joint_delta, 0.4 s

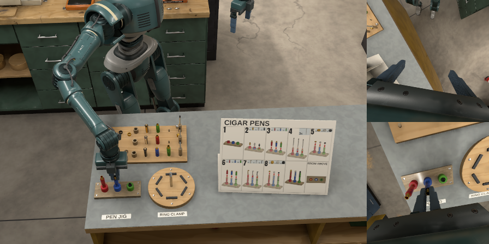R joints 87 77 -107 64 -82 71 -142, 410 -616 98, 1 -1 -100, 79 62 0, 9. L joints 120 32 -101 87 -65 97 -126, 478 151 375, 0 0 -100, 0 100 0, 110. Torso joints 491. Base. Camera 1190 -1234 1441, -40 54 -74, 81 58 -1

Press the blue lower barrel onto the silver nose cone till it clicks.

R501506504506501503499513 L501499500498501501500500 B500500500
